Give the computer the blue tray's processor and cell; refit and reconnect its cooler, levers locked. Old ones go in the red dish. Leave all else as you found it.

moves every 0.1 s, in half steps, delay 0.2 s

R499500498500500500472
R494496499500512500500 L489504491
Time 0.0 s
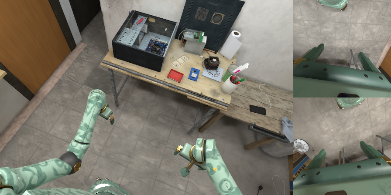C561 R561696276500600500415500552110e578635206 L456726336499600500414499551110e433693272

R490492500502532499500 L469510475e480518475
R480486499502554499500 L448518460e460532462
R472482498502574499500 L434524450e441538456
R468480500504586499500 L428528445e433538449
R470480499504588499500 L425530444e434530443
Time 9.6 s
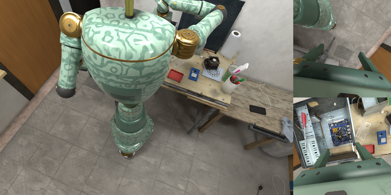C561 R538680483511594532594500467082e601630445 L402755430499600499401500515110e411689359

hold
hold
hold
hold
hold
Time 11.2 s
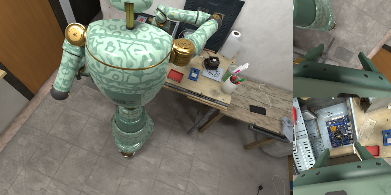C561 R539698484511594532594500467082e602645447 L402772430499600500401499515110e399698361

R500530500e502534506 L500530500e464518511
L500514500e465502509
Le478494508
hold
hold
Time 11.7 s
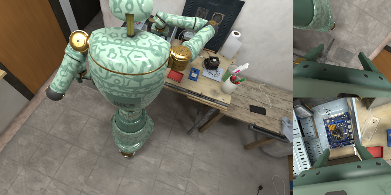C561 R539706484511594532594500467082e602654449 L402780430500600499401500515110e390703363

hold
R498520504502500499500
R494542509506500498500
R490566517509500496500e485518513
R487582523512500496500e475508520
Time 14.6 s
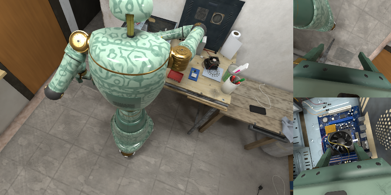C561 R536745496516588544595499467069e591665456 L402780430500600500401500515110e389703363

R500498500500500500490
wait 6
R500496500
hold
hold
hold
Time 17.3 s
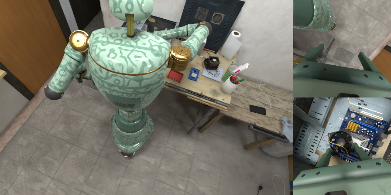C561 R526740496485588545594499533069e596659453 L403780430500600500401500515110e389703363

R448504506499426503500e469470522
R451514510499438503500
R454528510500452500500
R464542508500470500500
R479548505
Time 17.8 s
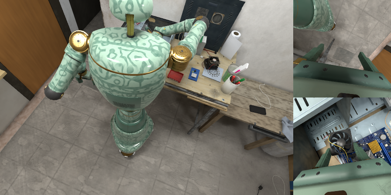C561 R513743497460588525553500585069e589654458 L402781430500600500401500515110e389703363

R494542502
R500534500
R502520499
hold
hold
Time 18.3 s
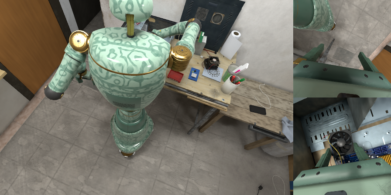C561 R508755498457588519542500591069e582662461 L402780430500600500401500515110e389703363

hold
R500498500500498500514
R500498500500498500511
R500500500500500500500
hold
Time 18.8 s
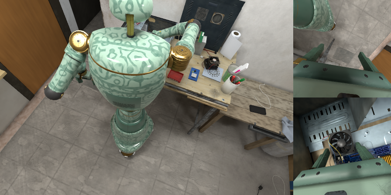C561 R508755498457588519541500591083e582662461 L402780430500600499401500515110e389703363

R505488497
R516466491
R528442488
R539420483e546434478
R541418482496508498500e543430475
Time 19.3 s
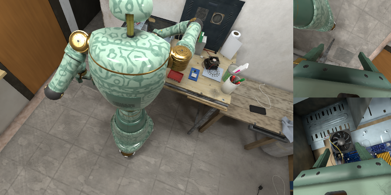C561 R511748497457588520542500591080e587657459 L402781430500600499401500515110e389703363

R536432485489526495500e530444480
R528454491484544491460e506454491
R519474496478558489460e489468502
R512484499477564487460
R511496498475566485500
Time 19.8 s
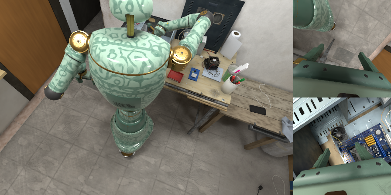C561 R520732494468592521566506575080e592643455 L402780430500600500401500515110e389702363

R507496500475568485460
R507500500475568485476
R506502498477566487500
R505506497477566487500
R503514498480564489500
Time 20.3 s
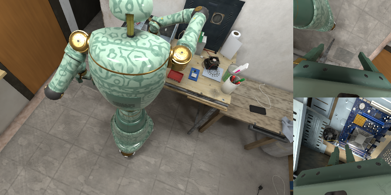C561 R522732494489599513596507525020e585641459 L402780430500600500401500515110e389703363

R503526498484560491500e469514514
R502536499488550494500e476524511
R501540497495534496500e484528509
R499530498500518500500
R500514500
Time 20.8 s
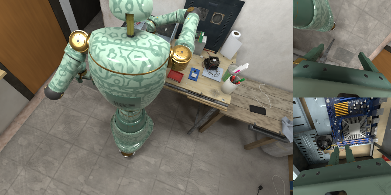C561 R523739493500600500596500471020e577645463 L402781430500600499401500515110e389702363

hold
hold
hold
R500498500500500500500
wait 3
R500514500
R500528500
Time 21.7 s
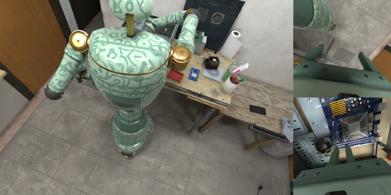C561 R523741493500600500594500467020e576648463 L402780430500600499401500515110e389703363

R500534500
R500528500
R501516497
hold
R500500500
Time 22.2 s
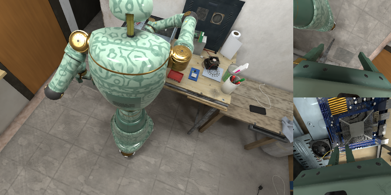C561 R523748493500600500594500467020e575653464 L402780430500600499401500515110e389703363

R500500500500500500480
hold
hold
hold
hold
hold
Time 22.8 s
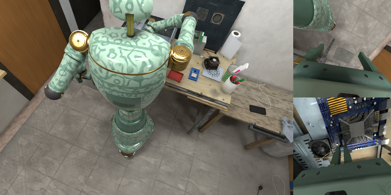C561 R523749493500600500594500467010e575653464 L402780430500600500401500515110e389703363

R500486500
R502472503
R505462514
R508460526
R513466537
R515476543
R516490545
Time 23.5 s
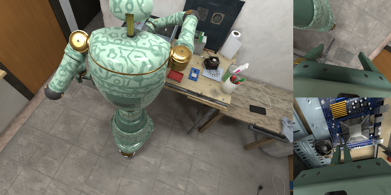C561 R523742496500600499594500467011e575649464 L402780430500600500401500515110e389703363

R514500541
R508502526
hold
hold
hold
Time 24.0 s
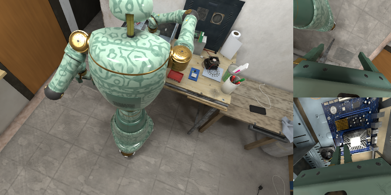C561 R527740505500600499594500467010e574650464 L402780430500600500401500515110e389703363

R501498504502500499514
R501498504502500499512
hold
hold
R502492496
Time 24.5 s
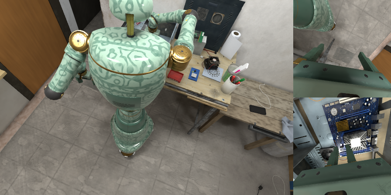C561 R527740506500600500594500467022e574650464 L402780430500600499401500515110e389703363

R503478493504500499500
R507476485514500495540
R516488470525500490540
R524500454539500486540
R528502442548500482534
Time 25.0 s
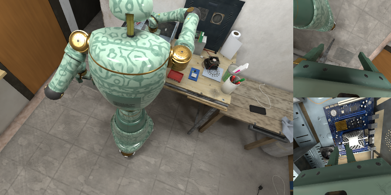C561 R529736502504599510594500467052e578644462 L402781430500600499401500515110e389703363

R523502445545500484500
R519506460535500488500
R513516484522500492500
R509528503509500496500
R507526510
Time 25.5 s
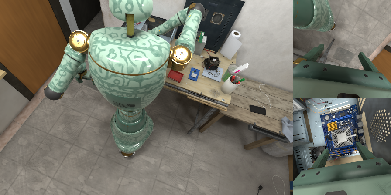C561 R534737491515590542594500467086e578638461 L402780430500600500401500515110e389703363

R503514505
R501502502
hold
hold
hold
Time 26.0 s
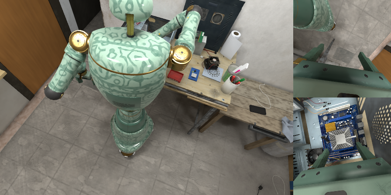C561 R535742492516588544594500467086e577642462 L402780430500600500401500515110e389703363

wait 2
R501518509
R505536518501500502500
R506540520
R506532515
R503518508
hold
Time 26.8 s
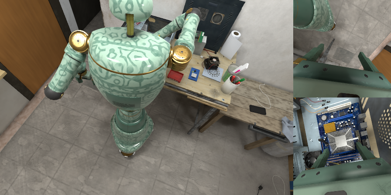C561 R536748496515588544594500467086e577647463 L402780430500600499401500515110e389703363

R500500500
R500500500500500500460
R500500500500500500460
R500498500500500500460
R498498501500500500490e494494502
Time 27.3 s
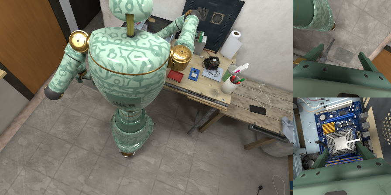C561 R536750497515588544594500467075e577649463 L402780430500600500401500515110e389703363

R498498501500500500490
R498498501500500500490
hold
hold
hold
hold
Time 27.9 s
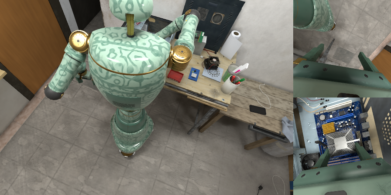C561 R536750497515588544594500467075e576649463 L403780430500600500401500515110e389703363

R497486499
R497472499
R497464499
R499470498
R500482500
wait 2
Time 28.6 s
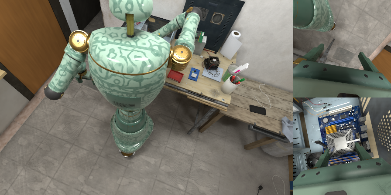C561 R536744497515588544594500467075e577644463 L402780430500600500401500515110e389703363

hold
R499498498502500499500
R496486498502496499500
R487468495500490500500
R475442493500484500500e497454492
R463420489500476500500e495432486
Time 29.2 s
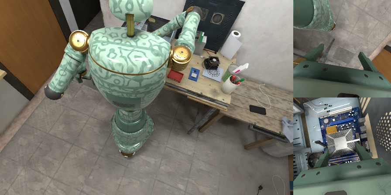C561 R536743497515588545595500468075e577643462 L402780430500600499401500515110e389703363

R455404487500470500500e498422480
R449398486500466500500e499424474
R436402488500462500500e490430475
R420422489500458500500e477448484
R402448495500452500500e460470498
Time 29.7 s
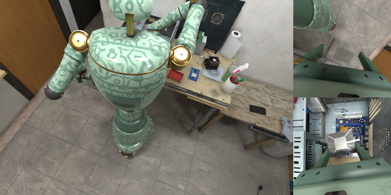C561 R525721494504588547600500491075e577626458 L402780430500600499401500515110e389703363

R385476499500448500500e446492513
R385494502500450500500e439510520
R395502502498456501500e443516520
R416508502499466503500
R444516500501478502500
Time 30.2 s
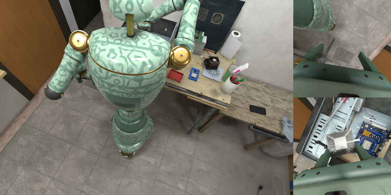C561 R499710492485588544594499534075e565619458 L402780430500600499401500515110e389703363

R468524500501488502500
R487528499501494502500
R498522501
R502510499
hold
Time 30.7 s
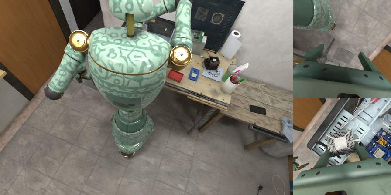C561 R485716492476588540586500551075e557626462 L402781430500600499401500515110e389703363

hold
R502504499499500498514
R502504499499500498511
hold
hold
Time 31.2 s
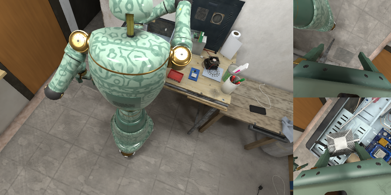C561 R485716492476588541586500551080e557626462 L402780430500600500401500515110e389703363

R502496499
R508478490
R515460483498502501500
R529462485496508501500
R543476495492516498471e526474485
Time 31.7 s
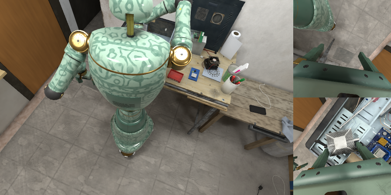C561 R486715492476588541586500551086e558625462 L402781430500600499401500515110e389703363

R567496510485528496500
R590512521480538492500
R606524527475546493500
R615530530471550493500
R610544529472552495500
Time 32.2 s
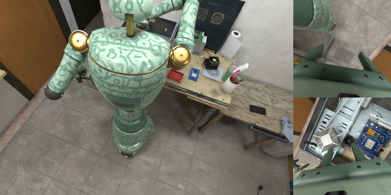C561 R501710492486593535594502533057e567620458 L402781430500600500401500515110e389702363

R599564524473550496500
R585582522473546499500
R572592521475540503500
R560594517480534502500e521584510 Le499500498
R547588512485528503500e515580507
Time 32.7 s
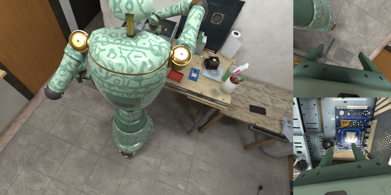C561 R528725500500599512599501487057e579632459 L402780430500600500401500515110e389702363

R528572505491516501500e502560506
R508552502e496542505
R498528501502500499500e495522503
Re500508500
hold
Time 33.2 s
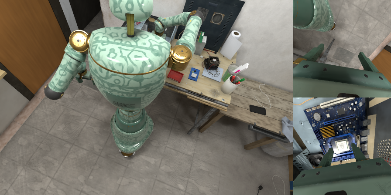C561 R539747503500600499594500467057e581650462 L403780430500600500401500515110e389703363

hold
hold
hold
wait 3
R502518499
R502536499
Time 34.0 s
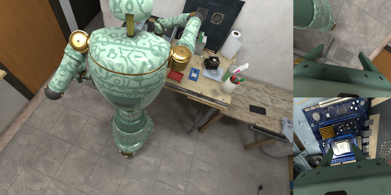C561 R539748503500600500594500467057e581651462 L402780430500600500401500515110e389703363

R500540500
R500530500
R500516500
hold
hold
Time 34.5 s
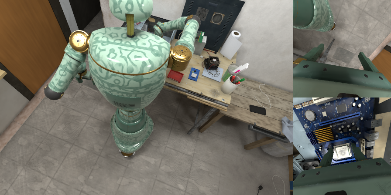C561 R539756503500600500594500467057e580657462 L402780430500600499401500515110e389703363

R500500500500500500488
hold
hold
hold
R500500500501500502494
hold
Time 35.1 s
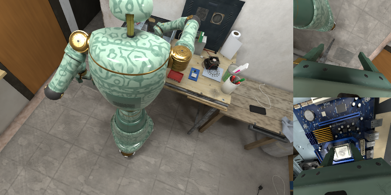C561 R539756503500600500594500467050e580657462 L402780430500600500401500515110e389703363

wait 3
R498500501
R498502501
hold
hold
R498498501
R496496501
R496492501
R496486501
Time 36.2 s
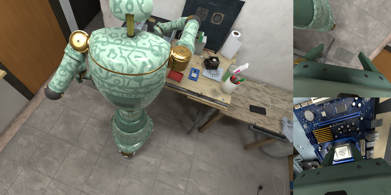C561 R539756503500600500594500467050e580657462 L403780430500600499401500515110e389703363

R494480499
R495474496
R493472493
R488474494499500503521
R489486495
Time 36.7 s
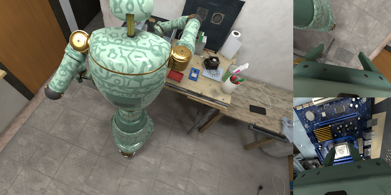C561 R540752502500600501594500467045e581654462 L403780430500600500401500515110e389703363

R492494498
R499498498500500500500
R504500502
R509506516
R513510533
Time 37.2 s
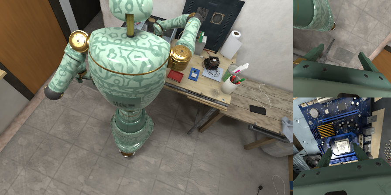C561 R538750501500600500594500467066e581653462 L402780430500600500401500515110e389703363

R513510540
R514510534
R509506520
hold
hold
